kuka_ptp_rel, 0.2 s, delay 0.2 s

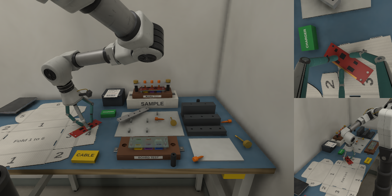R joints 57 32 -91 107 -137 86 109, 411 -72 14, 22 -13 -97, -84 47 -26, 42, tips 0 -22 197, 28 11 199, -27 11 199. Torso joints 529. Base. Camera -218 -435 435, 91 11 -41, 10 -99 -4

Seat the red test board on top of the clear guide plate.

GRIP(32.2)
SET_index({index_x -2.1, index_y 1.9, index_z 0.1})
SET_middle({middle_x 2.0, middle_y 0.6, middle_z 0.1})
